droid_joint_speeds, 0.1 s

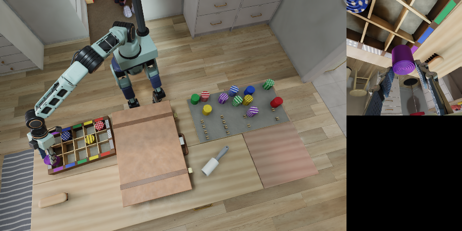R joints 36 61 -42 62 57 42 -33, 481 -644 149, 32 -41 -86, 79 62 0, 54. Torso joints 422. Base. Camera 908 -104 1116, -34 16 -93, 43 90 -1

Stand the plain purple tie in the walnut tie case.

[0.04, 0.08, 0.09, 0.04, 0.05, -0.13, -0.09, 0.65, 0.000, 0.000, 0.000, 0.00]
